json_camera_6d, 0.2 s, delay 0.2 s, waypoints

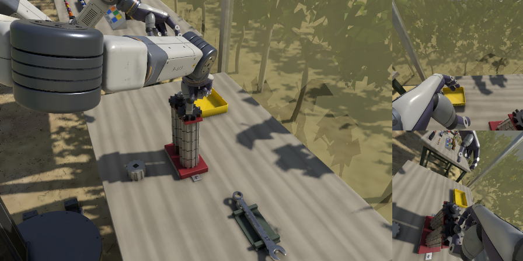R -15 -62 835, -2 80 60, 6 -60 80, 13, tips 18 27 106, 17 67 108, 6 43 74, -10 40 65, -21 39 59. L -94 -279 996, 34 93 14, -78 37 -50, 72, tips 15 -3 124, 24 -90 125, 6 -90 125, -10 -40 66, -21 -39 60. Base. Camera 677, 1 -79 -61
{"right": {"position": [-0.015, -0.062, 0.835], "rotation": [-0.998, -0.046, 0.036, 0.056, -0.601, 0.797], "gripper": 0.013, "thumb": [0.018, 0.027, 0.106], "index": [0.017, 0.067, 0.108], "middle": [0.006, 0.043, 0.074], "ring": [-0.010, 0.040, 0.065], "little": [-0.021, 0.039, 0.059]}, "left": {"position": [-0.094, -0.279, 0.996], "rotation": [0.515, -0.062, -0.855, -0.785, 0.367, -0.500], "gripper": 0.072, "thumb": [0.015, -0.003, 0.124], "index": [0.024, -0.090, 0.125], "middle": [0.006, -0.090, 0.125], "ring": [-0.010, -0.040, 0.066], "little": [-0.021, -0.039, 0.060]}, "base": [0.000, 0.000, 0.000]}

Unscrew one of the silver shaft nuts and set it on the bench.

{"right": {"position": [-0.015, -0.062, 0.835], "rotation": [-0.942, -0.213, 0.258, 0.335, -0.564, 0.755], "gripper": 0.014, "thumb": [0.018, 0.027, 0.106], "index": [0.017, 0.068, 0.107], "middle": [0.006, 0.043, 0.075], "ring": [-0.010, 0.040, 0.066], "little": [-0.021, 0.039, 0.059]}, "left": {"position": [-0.094, -0.278, 0.997], "rotation": [0.516, -0.063, -0.855, -0.785, 0.366, -0.500], "gripper": 0.072, "thumb": [0.015, -0.003, 0.124], "index": [0.024, -0.090, 0.125], "middle": [0.006, -0.089, 0.125], "ring": [-0.010, -0.040, 0.065], "little": [-0.020, -0.039, 0.060]}, "base": [0.000, 0.001, 0.000]}
